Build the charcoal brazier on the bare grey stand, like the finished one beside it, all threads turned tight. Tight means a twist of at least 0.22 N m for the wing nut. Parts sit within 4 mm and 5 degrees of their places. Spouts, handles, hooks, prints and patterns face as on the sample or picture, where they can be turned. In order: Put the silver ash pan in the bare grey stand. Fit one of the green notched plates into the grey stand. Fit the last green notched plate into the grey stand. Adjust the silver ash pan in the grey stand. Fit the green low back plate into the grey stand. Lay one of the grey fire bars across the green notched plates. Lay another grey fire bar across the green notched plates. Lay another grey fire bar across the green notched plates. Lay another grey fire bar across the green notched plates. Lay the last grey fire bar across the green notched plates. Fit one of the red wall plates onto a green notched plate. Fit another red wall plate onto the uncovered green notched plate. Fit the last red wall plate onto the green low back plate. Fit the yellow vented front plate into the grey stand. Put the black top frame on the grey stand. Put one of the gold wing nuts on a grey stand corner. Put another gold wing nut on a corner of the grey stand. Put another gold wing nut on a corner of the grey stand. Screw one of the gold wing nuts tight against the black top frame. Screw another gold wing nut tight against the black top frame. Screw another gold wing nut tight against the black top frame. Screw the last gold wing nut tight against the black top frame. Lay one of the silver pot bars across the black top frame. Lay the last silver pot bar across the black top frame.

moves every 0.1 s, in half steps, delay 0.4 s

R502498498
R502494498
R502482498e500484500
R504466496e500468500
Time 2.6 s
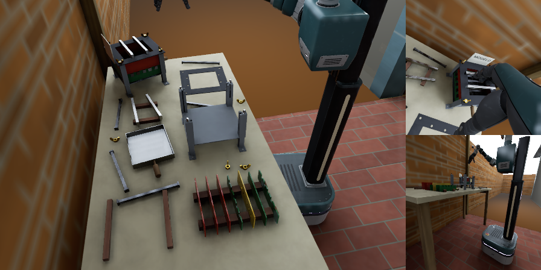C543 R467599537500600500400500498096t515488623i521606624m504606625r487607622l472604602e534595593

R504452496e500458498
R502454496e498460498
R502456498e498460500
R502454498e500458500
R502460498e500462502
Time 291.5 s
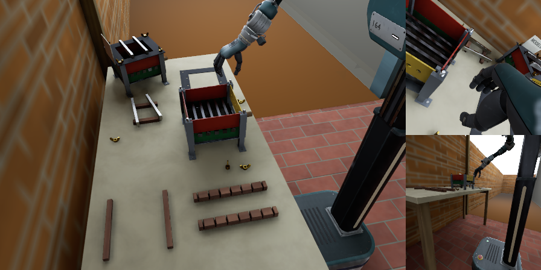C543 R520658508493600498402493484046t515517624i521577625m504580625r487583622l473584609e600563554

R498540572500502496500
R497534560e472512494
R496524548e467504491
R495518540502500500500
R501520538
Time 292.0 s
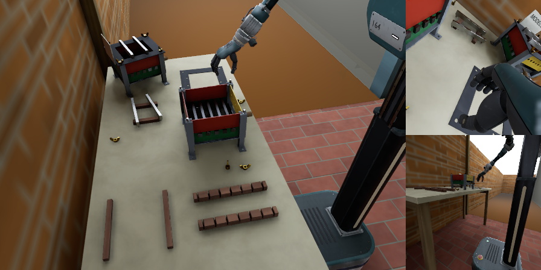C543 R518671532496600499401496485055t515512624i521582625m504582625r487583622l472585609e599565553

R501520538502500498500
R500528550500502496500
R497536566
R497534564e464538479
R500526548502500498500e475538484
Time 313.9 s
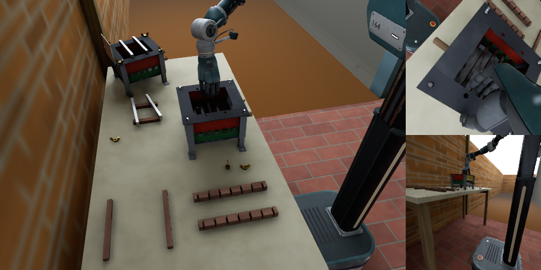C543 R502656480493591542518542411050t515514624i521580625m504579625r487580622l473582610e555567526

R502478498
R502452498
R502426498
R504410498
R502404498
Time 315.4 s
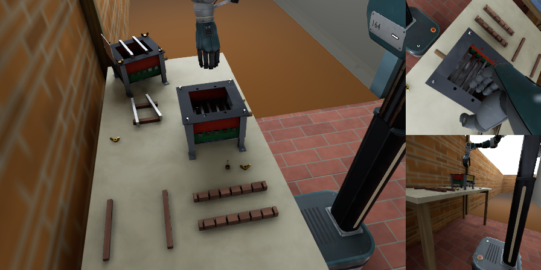C543 R502625480493591542518542411050t515514624i521580625m504579625r487580622l473582610e560556531

R505500484492500499500
R504498476488498501500
R506498470484498501500e502496500
R507498464478498500500e500496500
R506494456474498500500e500498500
R506492452472500502500e502504502
R504490446468502503500e506504504
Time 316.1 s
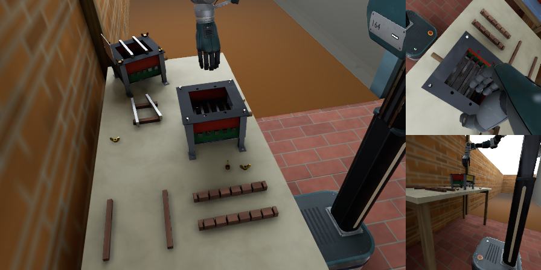C543 R503626477493593537518538409050t515514624i521580625m504579625r487580622l473582610e560557531

R505486442464504503500e507504507
R501478440461504505500e502504502
R495472437461508505500e506504504
R491468439459512505500e506506504
R487464443457516507500e507506507
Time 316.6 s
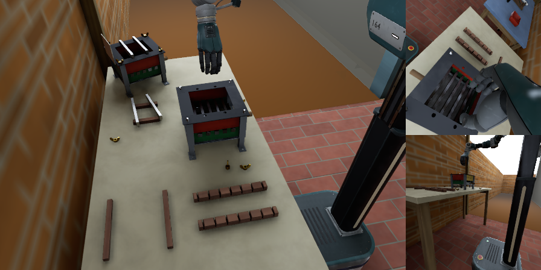C543 R503625465492599513518515403050t515514624i521580625m504579625r487580622l473582610e560556532

R480460450457522507500
R473458458459526507500
R465458465461532507500
R456460476463538505500e504494506
R451466490468542503500
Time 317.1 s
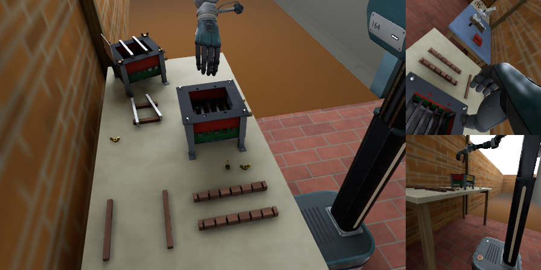C543 R501617448486597478510479403050t515514624i521580625m504579625r487580622l473582610e562557533

R448472504474546500500
R448486520478550494500e507502509
R449498534485554491500e505492506
R454516546493556487500
R463534559499554482500e509500509
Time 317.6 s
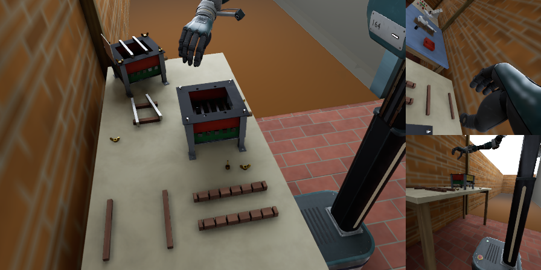C543 R489606439470583453483447417050t515514624i521580625m504579625r487580622l473582610e564559535

R476548572508552477500e509502509
R491558582516548471500e513504511
R511566589527542468500e515504513
R528568599535532465500e517498513
R546564602543520463500
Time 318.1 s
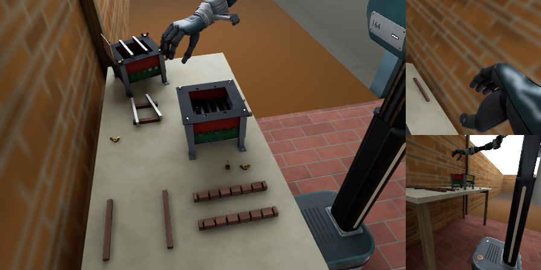C543 R475608451457582462442443442050t515514624i521580625m504579625r487580622l473582610e566558537

R556552597545506466500e523490514
R559536587541492467500e523496514
R560524577537482467500
R559514569530476470500
R559508561526470472500
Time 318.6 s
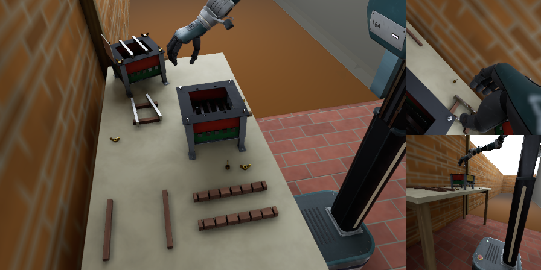C543 R479626478477597499412478457050t515514624i521580625m504579625r487580622l473582610e571558541

R558502553520466474500
R557498545516464473500e521494510
R557496539510462475500e523490510
R556494531504460476500
R554492524500458478500
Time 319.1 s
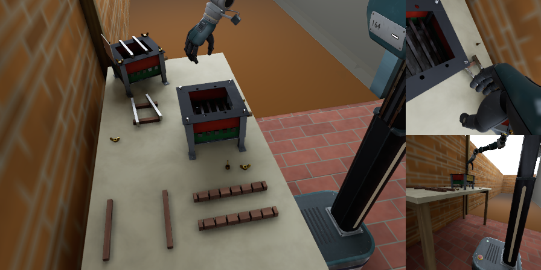C543 R496633500502596528420519442050t515514624i521580625m504579625r487580622l473582610e578556545

R551490518495458482500
R547488512491458483500e518498505
R546488508489460485500e519496508
R542486503485460489500e519502508
R540488499483462491500e520502506
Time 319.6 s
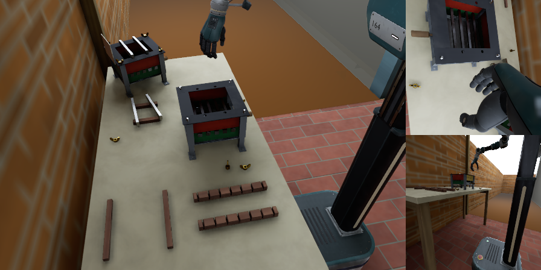C543 R511632510511592538452538421050t515514624i521580625m504579625r487580622l473582610e584556548

R536486499483464493500e516502505
R532484497480466494500e514502505
R531484494480468496500
R527486492480472498500
R525488492482474501500
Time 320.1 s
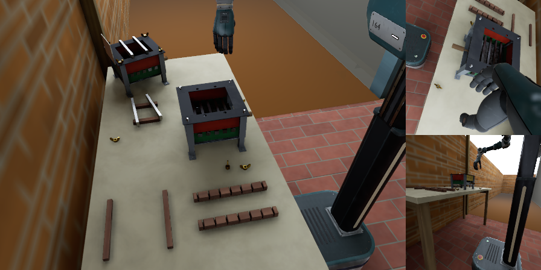C543 R522629512509595530490531406050t515514624i521580625m504579625r487580622l473582610e590556551

R521488492482476503500
R519488493484480503500
R515488493486484501500
R513490493488486501500
R510492495490488501500
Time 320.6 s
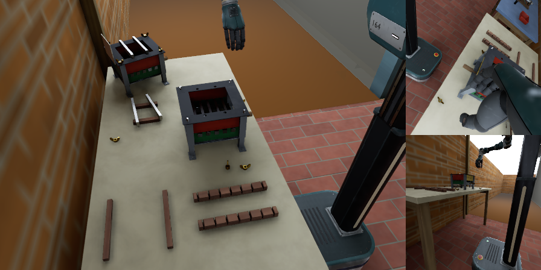C543 R529626510504599515518514403050t515514624i521580625m504579625r487580622l473582610e594557552

R508494495492492501500
R506496496496496502500
hold
R504498498
R504498498500500500500
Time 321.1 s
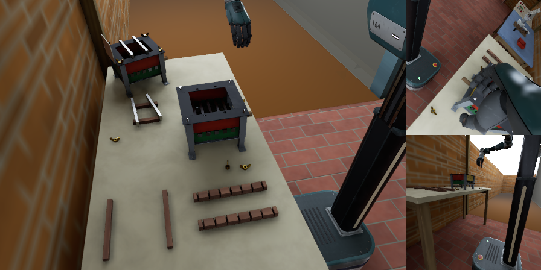C543 R532624509501600502533502406050t515514624i521580625m504579625r487580622l473582610e596558553

hold
R502498498
Ri500501500m500499500
Rt500494501i499508501m500489495r500494498l500498500
Rt500485501i497517501m501474480r501477488l502483498
Rt500478499i495522498m502468461r502461465l506463483
Rt500480498i495517497m502478458r502470454l506461462
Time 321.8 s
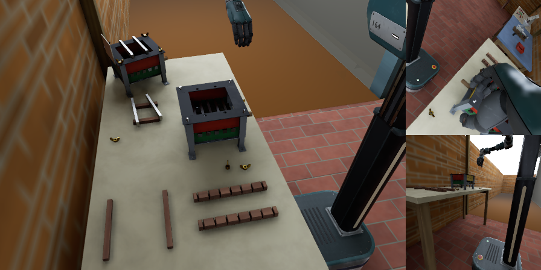C543 R533623508500600500535500406050t515514624i521580625m504579625r487580622l473582610e596558553

Rm501491472r501485460l503476458
Ri499503499m500499489l501494470
Rm500500496r501500493l500500488
Rm500500498r501500498l501500497
R502512498t500507501i500495501r500500499l500501497
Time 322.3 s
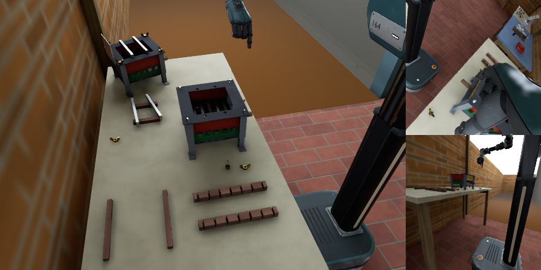C543 R533623508500600500535500406069t515490624i516605624m506544582r489541580l478540582e596558553

R504534498t500513502i500490502r500500499
R504560498t501515500i500485500l500501498
R504584498t501513494i500486494
R504598498t500511488i500488488
R504604498t501511484i501489484
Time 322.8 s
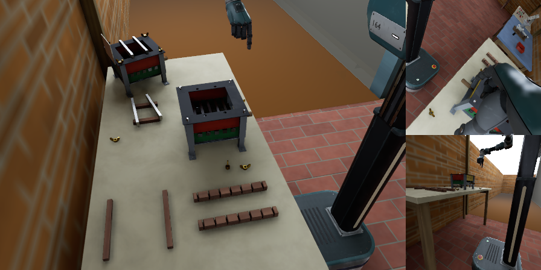C543 R533625508500600500535500406066t515492624i515602624m506544575r490540567l479539561e596558553

R504604498t501510488i501490489
R504606498t501512493i501490494
R504604498t501510498i501490499e462546479
R504604498t500504499i501495500
R506604500498500500500i501496500
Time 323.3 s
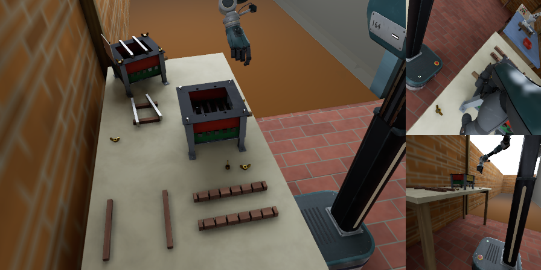C543 R533650509500600500535500406033t516514611i516579611m506544575r490540566l479539560e588559550

R502600498
R502586496t500501500e474560470
R504562498i500498499e484546477
R504538500t501507498i501493497m500500498r500500498l500500498e493528485
R502514498t500501500i500499500m500500499r500500499l501500500e493514491
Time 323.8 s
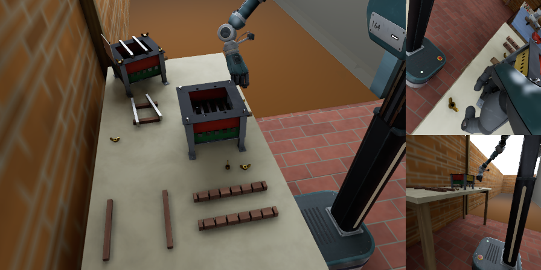C543 R533678509501600500535499406018t517523606i517568608m506544575r490540566l479539560e576570543

Rt500501500i499502501r500500501e498504498
Rt500499501m500500501r500500501l500500501
hold
R502506500
R502518498e501522492
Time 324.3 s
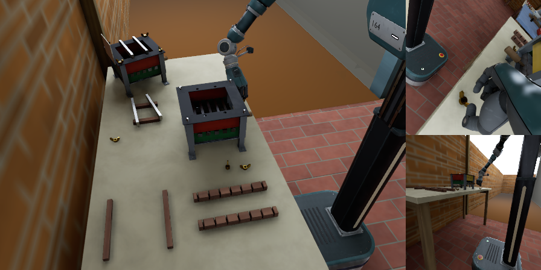C543 R533691509500600500535500406012t517527606i518564607m506544573r490540565l479539559e572580538

R502528498502500502500e501530490
R502530500
R502530498
R502528496500500500500
R504520498
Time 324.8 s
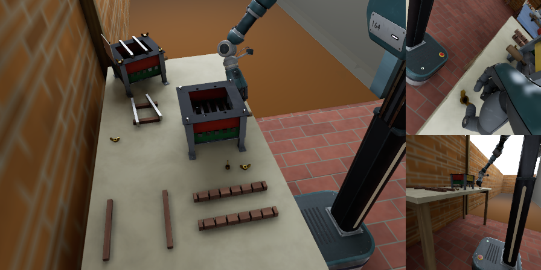C543 R533693509500600500535500406014t517526606i517567608m506544574r490540566l479539560e572582538

R504508498
hold
hold
R502500500t500505500i500496500
R502500502e508510501
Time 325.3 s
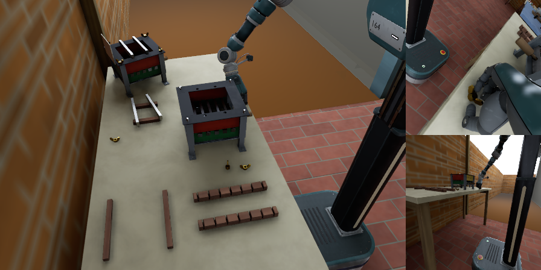C543 R533700509500600500535500406014t517526606i517567607m506544574r490540566l479539560e571588534

Ri500496500
Ri500496500
Ri501496501
Rt501502501i501496501
Rt500503500i500496500
R504500500t500503500i500495500
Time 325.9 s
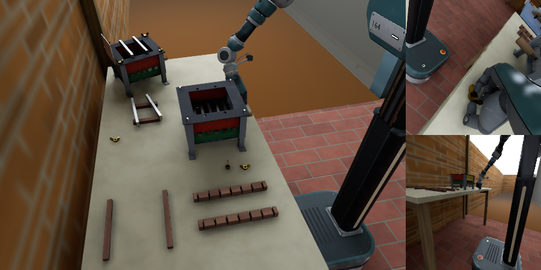C543 R533700509500600500535500406008t517531606i518564607m506544574r490540566l479539560e572589535

Rt500500499i500499499
Rt500500499i500499499m500500498r500501498l500500498
Rt501502499i501498499m500500497r500500497
Rm500500497r500500497l501500497
Ri500498500m500500497r500500497
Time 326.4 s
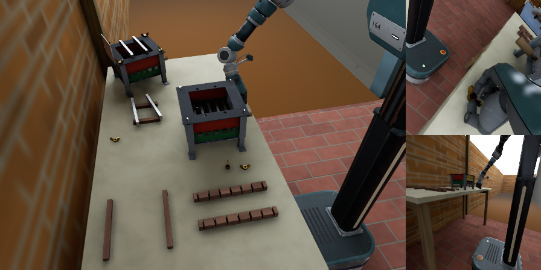C543 R533700509500600500535500406003t517533607i518559608m506544574r490540566l479539560e572589535

hold
Rm500500498l500501498
hold
R502496498
R502478498
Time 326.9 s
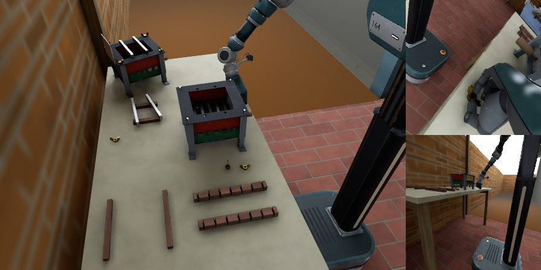C543 R533700509500600500535500406003t518533606i519559607m506544571r490540563l479539557e572589535

R500454498r500501499
R498426496
R497406492500502500500
R495396488500504500500i501497499e524440532
R495394488
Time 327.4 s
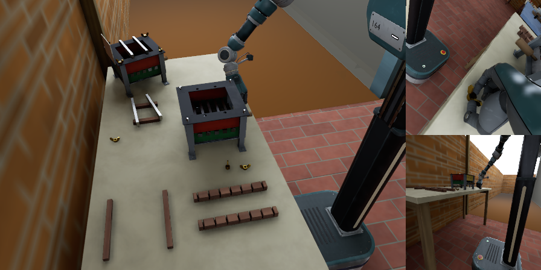C543 R533699509500600500535500406003t518533606i518559608m506544569r490540561l479540555e573588536

R493394485500504500500
R488398479500506500500
R477410460500508498500
R464422443500512498500
R456438428500518500500
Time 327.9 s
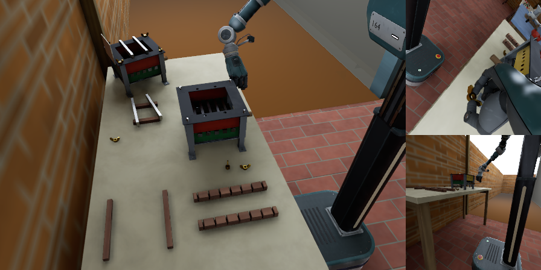C543 R532678508499600500533501406003t518533606i518559608m506544569r490541561l479540555e579573545

R450454422500520500500e467496483
R447472415500522500500e448498472
R445488413500522500500
R443496411500522500500
R443500411500522500500
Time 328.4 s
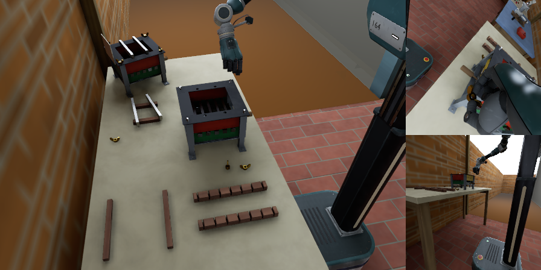C543 R524652496500600501524501403003t518533606i519559608m506544569r490541561l479540555e581567546

R445500411500522502500
R445502411500524502500
R445500411500524502500e442504443
R443500411500522502500e445500439
R443500411500522502500e445502433
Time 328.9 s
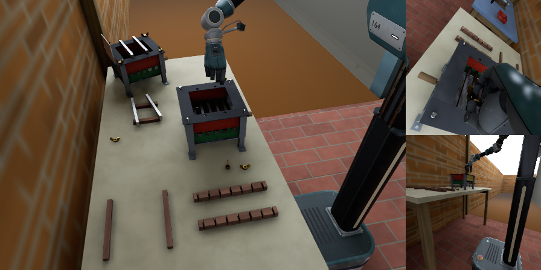C543 R508649473501600501504501400003t518533606i519559608m506544569r490541561l479540555e566568537

R445502413500522500500
R447502415502522500500
R450504422502520502500
R463508437500516502500
R477514458500512502500
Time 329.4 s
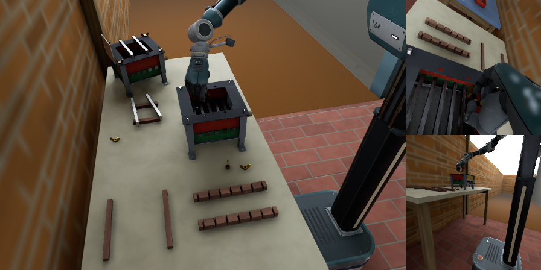C543 R492649449501600500482500402003t518533606i519559608m506544569r490541561l479540555e551570521

R490510479
hold
hold
hold
R502500500498498500500
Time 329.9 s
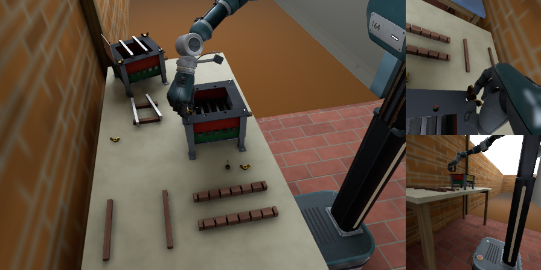C543 R480651431501600501467501406003t518533606i519559608m506544569r490541561l479540555e542571504

R500500500494494500500
R500502500494492500500
R500502500494492500500
R500500498494494500500
R500502498496494500500
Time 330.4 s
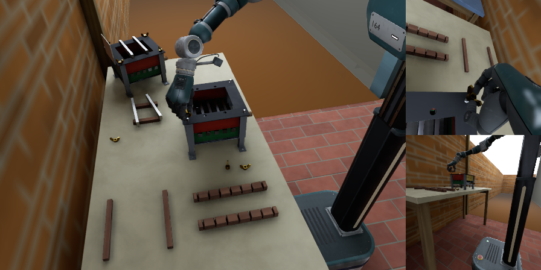C543 R480652430500600500466500406003t518533606i519559608m506544569r490541561l479540555e542572503

R500510498498496500500
R502516498e497512488
R504520500500498500500e499510490
R502516500
R504510498500500500500
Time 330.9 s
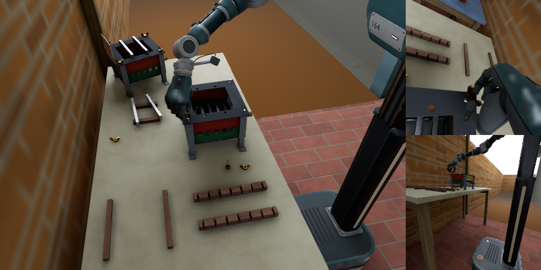C543 R479653430501600495473495404003t518533606i519559608m506544569r490541561l479540555e543577503

hold
hold
R504502500500506500500
R504500500500514500500
R504500500500520500500
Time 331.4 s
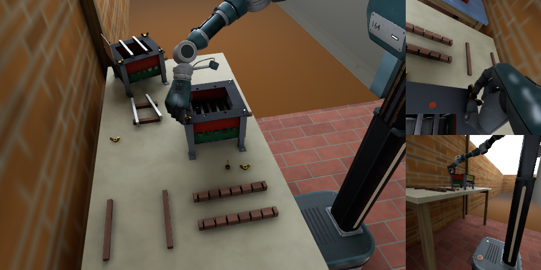C543 R479657430501600494474495404003t518533606i519559608m506544569r490541561l479540555e543579501

R504502500500522500500
R504500500500520500500
R504500500500516500500
hold
hold
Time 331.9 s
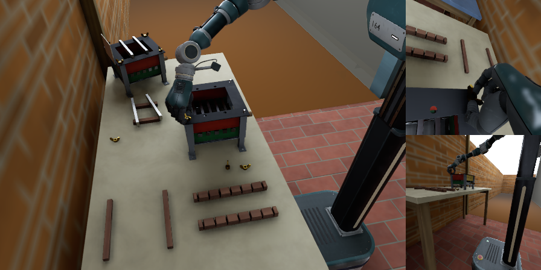C543 R479657430501600494466495406003t518533606i519559608m506544569r490541561l479540555e543578503

hold
Rt500501500i500498499
Rt500499500i500499500
Ri500501500
Rt500498500i500502500
Rt500497501i500503500
Rt500497500i500503500
Rt500495501i499506500m500500502r500500502l500500502
Rt500496500m500500503r500499503l500499503
Rm500500504
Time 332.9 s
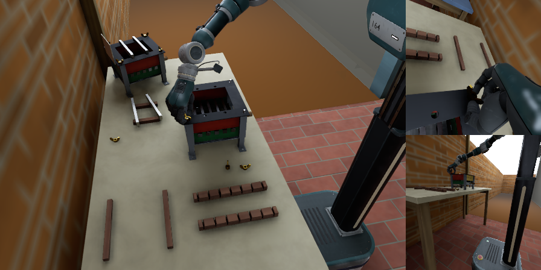C543 R478657431501600494455495411005t517532606i519560608m506544568r490541561l479540555e543575504

Rm500500504r500499503l500499502
Rm500500505l500500502
Rm500500506
Rm500500506
Rr499500501
